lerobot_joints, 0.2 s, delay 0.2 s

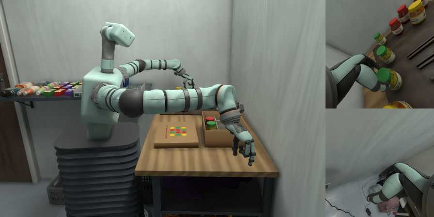R joints 74 91 -64 81 94 -99 112, 531 -584 143, 0 0 -100, 33 -94 -1, 38, tips 12 5 104, 13 73 105, 5 37 62. L joints 62 88 -58 58 132 -60 -12, 565 586 88, 0 -1 -100, -99 13 0, 26, tips 13 -13 105, 13 -66 105, 5 -36 62. Torso joints 210. Base. Camera 245 -1281 546, 6 95 -31, 100 -8 -4
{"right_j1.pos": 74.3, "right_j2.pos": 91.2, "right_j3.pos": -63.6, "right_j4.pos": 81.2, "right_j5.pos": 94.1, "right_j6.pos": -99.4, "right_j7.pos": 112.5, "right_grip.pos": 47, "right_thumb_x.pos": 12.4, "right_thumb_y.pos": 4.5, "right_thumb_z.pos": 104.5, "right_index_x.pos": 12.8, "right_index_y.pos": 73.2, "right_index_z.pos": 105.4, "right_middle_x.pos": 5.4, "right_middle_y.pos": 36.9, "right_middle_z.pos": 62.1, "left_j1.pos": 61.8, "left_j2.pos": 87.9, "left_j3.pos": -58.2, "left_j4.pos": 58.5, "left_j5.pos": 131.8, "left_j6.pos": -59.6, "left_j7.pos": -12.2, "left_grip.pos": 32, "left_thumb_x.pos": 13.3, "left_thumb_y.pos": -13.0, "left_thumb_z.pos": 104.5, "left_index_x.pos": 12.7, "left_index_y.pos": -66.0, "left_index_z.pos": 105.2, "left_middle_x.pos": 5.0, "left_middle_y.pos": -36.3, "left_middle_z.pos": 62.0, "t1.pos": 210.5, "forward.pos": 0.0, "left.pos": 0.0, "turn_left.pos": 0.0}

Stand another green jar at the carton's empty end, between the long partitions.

{"right_j1.pos": 74.2, "right_j2.pos": 91.3, "right_j3.pos": -63.6, "right_j4.pos": 81.2, "right_j5.pos": 94.1, "right_j6.pos": -99.3, "right_j7.pos": 112.4, "right_grip.pos": 48, "right_thumb_x.pos": 12.4, "right_thumb_y.pos": 4.9, "right_thumb_z.pos": 104.5, "right_index_x.pos": 12.8, "right_index_y.pos": 72.6, "right_index_z.pos": 105.4, "right_middle_x.pos": 5.4, "right_middle_y.pos": 37.0, "right_middle_z.pos": 61.7, "left_j1.pos": 63.9, "left_j2.pos": 89.0, "left_j3.pos": -57.8, "left_j4.pos": 58.7, "left_j5.pos": 131.8, "left_j6.pos": -62.6, "left_j7.pos": -10.2, "left_grip.pos": 12, "left_thumb_x.pos": 14.3, "left_thumb_y.pos": -33.0, "left_thumb_z.pos": 100.5, "left_index_x.pos": 14.8, "left_index_y.pos": -44.5, "left_index_z.pos": 101.2, "left_middle_x.pos": 5.0, "left_middle_y.pos": -36.4, "left_middle_z.pos": 57.0, "t1.pos": 210.5, "forward.pos": -0.1, "left.pos": 0.1, "turn_left.pos": 0.0}
